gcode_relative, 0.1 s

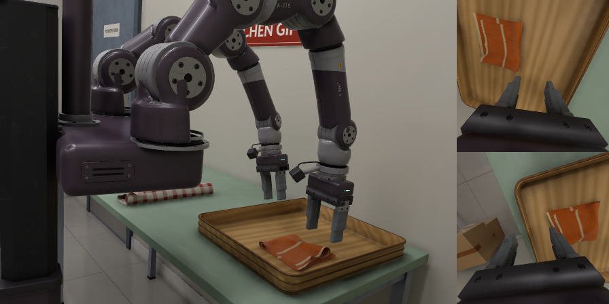R 442 -185 130, 1 1 -100, -3 100 0, 66. L 521 110 113, 4 -26 -96, -10 96 -26, 50. Base. Camera -169 -780 444, 49 85 -18, 87 -49 8

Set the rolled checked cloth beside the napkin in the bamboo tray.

T1 G91 G1 X0.3 Y-21.6 Z7.9 A-0.2 B-0.3 C0.6 S80.0
T2 G91 G1 X-12.1 Y25.3 Z1.3 A1.0 B0.3 C0.5 S56.7
